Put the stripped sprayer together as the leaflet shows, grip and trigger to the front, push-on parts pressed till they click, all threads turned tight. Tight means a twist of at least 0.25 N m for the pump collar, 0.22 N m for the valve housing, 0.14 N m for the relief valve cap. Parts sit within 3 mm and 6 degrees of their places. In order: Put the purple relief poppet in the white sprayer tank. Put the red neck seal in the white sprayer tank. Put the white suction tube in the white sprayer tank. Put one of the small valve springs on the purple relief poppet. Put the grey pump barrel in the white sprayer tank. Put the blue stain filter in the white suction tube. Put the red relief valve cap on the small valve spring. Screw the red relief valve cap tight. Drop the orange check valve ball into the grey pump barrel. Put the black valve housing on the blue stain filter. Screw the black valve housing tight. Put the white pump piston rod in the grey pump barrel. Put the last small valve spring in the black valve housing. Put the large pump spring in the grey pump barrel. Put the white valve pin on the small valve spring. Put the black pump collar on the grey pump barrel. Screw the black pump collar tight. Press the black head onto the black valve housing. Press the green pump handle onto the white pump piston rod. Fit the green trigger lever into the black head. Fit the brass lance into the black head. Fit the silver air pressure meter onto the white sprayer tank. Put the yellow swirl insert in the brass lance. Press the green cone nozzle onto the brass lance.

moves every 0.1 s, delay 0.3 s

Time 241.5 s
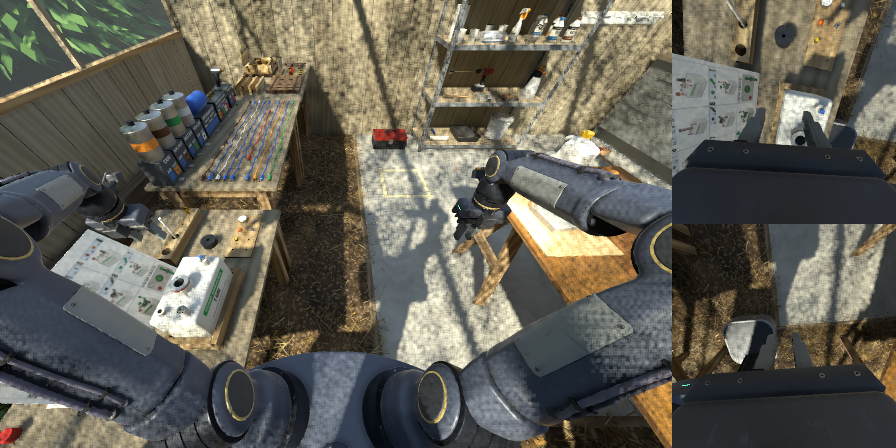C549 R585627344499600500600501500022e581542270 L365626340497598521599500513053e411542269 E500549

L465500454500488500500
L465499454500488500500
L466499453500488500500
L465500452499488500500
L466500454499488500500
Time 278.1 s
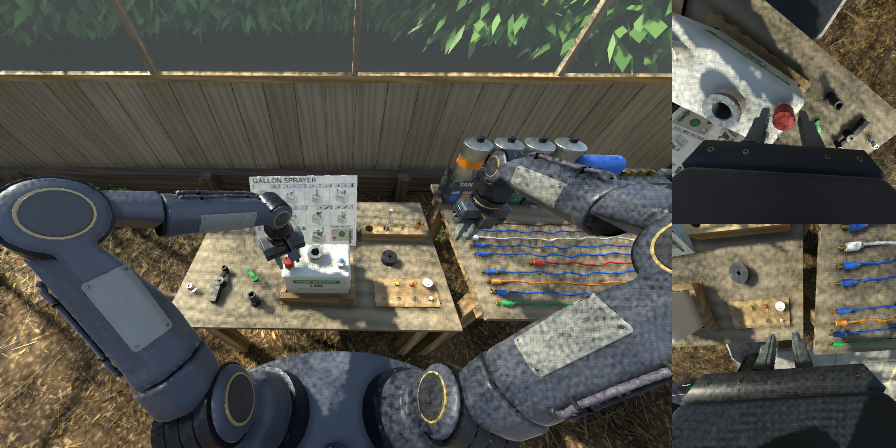C549 R585627344499600500600501500022e581542270 L460652338500600501417500445041e411552292 E500549

L499500499499441500500
L500500500500441500500
L500499500500442500500
L500499499500442499500
L500499499500441499500
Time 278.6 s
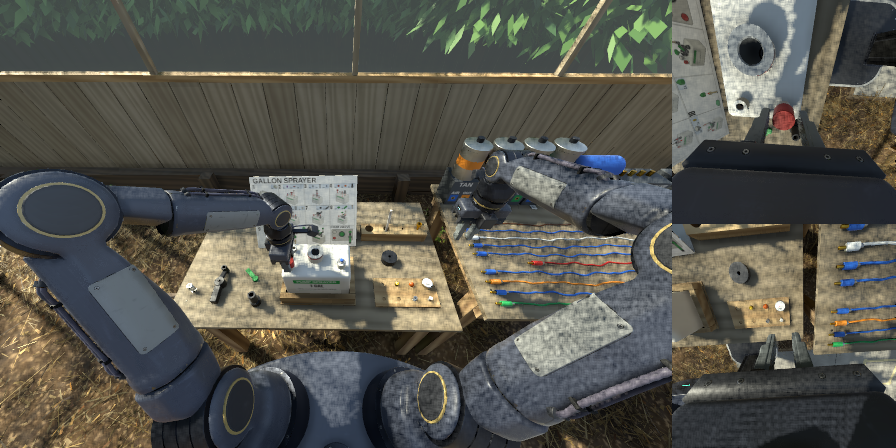C549 R585627344499600500600501500022e581542270 L460652338500600500508500400041e417548290 E500549

L499500498500441500500
L499500499500442500500
L500499499500441499500
L500499499499440499500
L500499499499442500500
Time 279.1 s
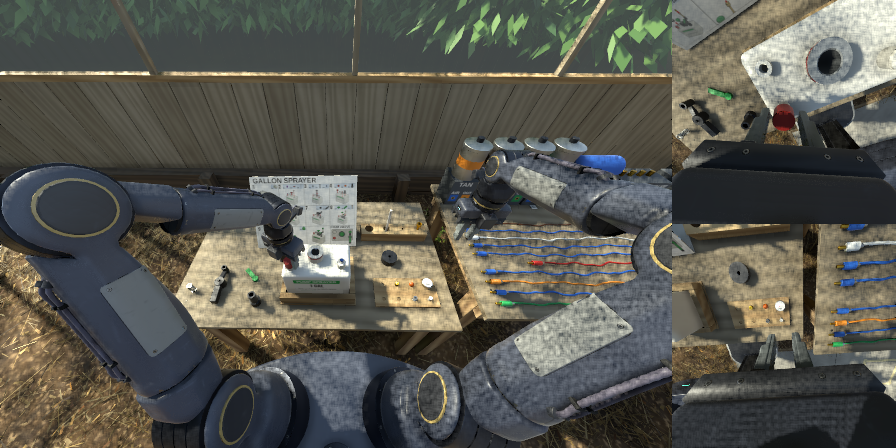C549 R585627344499600500600501500022e581542270 L460652338500600501591500459041e424545288 E500549

L500499499500442500500
L500499499500441500500e510497497
L499500499500441500500
L499500499500441500500
L500499499500441500500
